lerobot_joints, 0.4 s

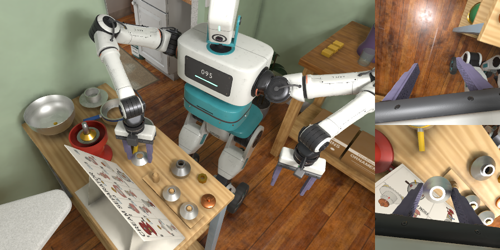R joints 120 17 -122 95 -61 67 37, 455 -71 133, 0 0 -100, -45 89 0, 67. L joints 40 122 -43 136 -72 75 -143, 240 420 148, 0 0 -100, 26 -96 0, 88. Torso joints 269. Base. Camera 855 424 1001, -55 -39 -74, -60 80 3
{"right_j1.pos": 120.3, "right_j2.pos": 17.2, "right_j3.pos": -122.4, "right_j4.pos": 95.4, "right_j5.pos": -61.0, "right_j6.pos": 67.4, "right_j7.pos": 37.4, "right_grip.pos": 52, "left_j1.pos": 40.2, "left_j2.pos": 121.9, "left_j3.pos": -42.6, "left_j4.pos": 136.1, "left_j5.pos": -71.6, "left_j6.pos": 74.6, "left_j7.pos": -142.6, "left_grip.pos": 69, "t1.pos": 269.5, "forward.pos": 0.0, "left.pos": 0.0, "turn_left.pos": 0.0}

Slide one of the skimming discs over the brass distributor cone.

{"right_j1.pos": 127.2, "right_j2.pos": 27.2, "right_j3.pos": -125.6, "right_j4.pos": 95.0, "right_j5.pos": -57.5, "right_j6.pos": 73.5, "right_j7.pos": 38.3, "right_grip.pos": 44, "left_j1.pos": 40.2, "left_j2.pos": 121.9, "left_j3.pos": -42.5, "left_j4.pos": 136.1, "left_j5.pos": -71.6, "left_j6.pos": 74.6, "left_j7.pos": -142.5, "left_grip.pos": 69, "t1.pos": 269.6, "forward.pos": 0.0, "left.pos": 0.0, "turn_left.pos": 0.0}
